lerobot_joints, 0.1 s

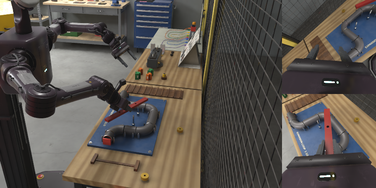R joints 84 59 -97 116 -35 -13 -89, 534 -87 141, 48 52 -71, 73 -68 0, 25. L joints 72 90 -70 113 -42 6 -128, 556 333 237, 66 -39 -64, -73 -54 -42, 67. Torso joints 742. Base. Camera 523 -1260 818, 6 89 -45, 100 -5 2
{"right_j1.pos": 84.4, "right_j2.pos": 58.9, "right_j3.pos": -97.1, "right_j4.pos": 116.2, "right_j5.pos": -35.0, "right_j6.pos": -12.6, "right_j7.pos": -88.7, "right_grip.pos": 22, "left_j1.pos": 71.9, "left_j2.pos": 90.0, "left_j3.pos": -69.7, "left_j4.pos": 112.6, "left_j5.pos": -41.9, "left_j6.pos": 6.4, "left_j7.pos": -127.7, "left_grip.pos": 61, "t1.pos": 742.4, "forward.pos": 0.0, "left.pos": 0.0, "turn_left.pos": 0.0}

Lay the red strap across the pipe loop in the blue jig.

{"right_j1.pos": 85.1, "right_j2.pos": 52.9, "right_j3.pos": -96.6, "right_j4.pos": 110.5, "right_j5.pos": -35.9, "right_j6.pos": -5.6, "right_j7.pos": -93.7, "right_grip.pos": 0, "left_j1.pos": 71.9, "left_j2.pos": 90.1, "left_j3.pos": -69.7, "left_j4.pos": 112.7, "left_j5.pos": -41.9, "left_j6.pos": 6.5, "left_j7.pos": -127.7, "left_grip.pos": 61, "t1.pos": 742.2, "forward.pos": 0.2, "left.pos": 0.1, "turn_left.pos": 0.0}
